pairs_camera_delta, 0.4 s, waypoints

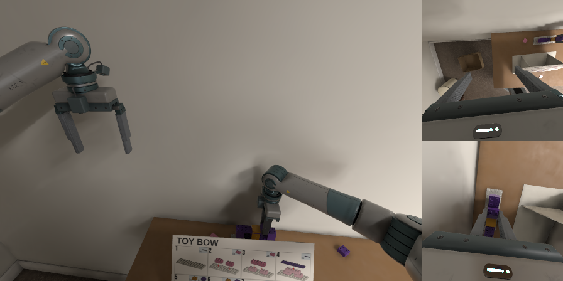R 215 350 776, 0 86 50, -9 50 -86, 31. L -303 21 540, 0 87 50, 100 1 -1, 128. Base. Camera 1568, 0 -86 -50

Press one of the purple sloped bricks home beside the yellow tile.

R: position x=-1 y=+11 z=+6 grip=-31 | L: position x=+0 y=+0 z=+0 | base forward=+0 left=+0 turn_left=+0.0
